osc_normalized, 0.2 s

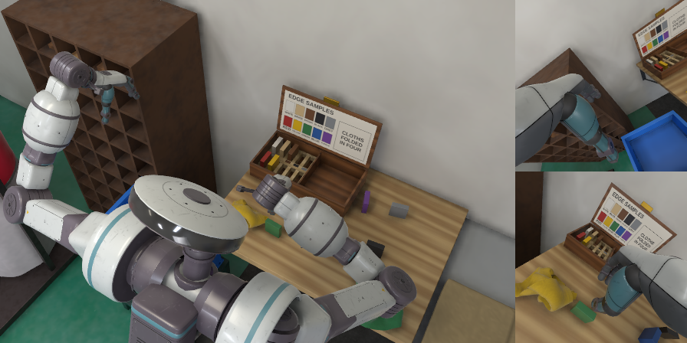R 572 60 135, 2 2 -100, 99 13 2, 44, tips 22 26 153, 29 90 154, 6 90 154. L 481 609 391, 0 0 -100, -100 0 0, 119, tips 21 14 152, 30 -130 154, 6 -130 154. Base. Camera -326 -427 1524, 54 34 -77, 52 -85 -1

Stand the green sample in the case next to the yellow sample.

[-0.115, -0.042, -0.070, -0.002, -0.002, -0.160, 0.25, 0.000, 0.000, 0.000, 0.000, 0.000, 0.000, 0.000, 0.000, 0.000, 0.000, 0.000, 0.000, 0.000, 0.000, 0.000, -1.00, 0.000, 0.000, 0.000, 0.000, 0.000, 0.000, 0.000, 0.000, 0.000, 0.000, 0.000, 0.000]
